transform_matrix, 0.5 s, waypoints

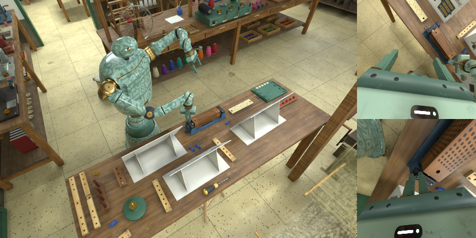R 523 15 92, 6 -14 -99, 94 34 1, 11. L 461 311 356, 46 6 -88, 15 -99 1, 92. Base. Camera 1026 -907 1279, -36 56 -74, 87 48 -6
right matrix: -0.339 0.939 0.063 0.523 0.929 0.345 -0.137 0.015 -0.150 0.012 -0.989 0.092; gripper: 0.011
left matrix: 0.874 0.147 0.463 0.461 0.134 -0.989 0.060 0.311 0.467 0.009 -0.884 0.356; gripper: 0.092
base: 0.000 0.000 0.000

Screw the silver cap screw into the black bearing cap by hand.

right matrix: -0.940 0.316 0.129 0.521 0.314 0.949 -0.035 0.014 -0.134 0.008 -0.991 0.091; gripper: 0.026
left matrix: 0.874 0.147 0.463 0.462 0.135 -0.989 0.059 0.313 0.466 0.011 -0.885 0.355
base: 0.000 0.000 0.001
